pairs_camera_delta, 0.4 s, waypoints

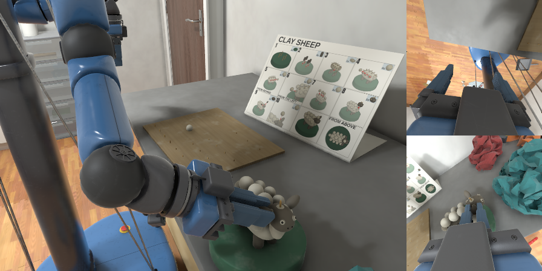R 86 114 450, 87 29 39, 11 66 -74, 14. L -317 -276 1088, -3 89 45, 39 42 -82, 94. Base. Camera 454, -4 -88 -47

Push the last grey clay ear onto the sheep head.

R: position x=+0 y=+0 z=+0 grip=+15 | L: position x=+0 y=+0 z=+0 | base forward=+0 left=+0 turn_left=+0.0
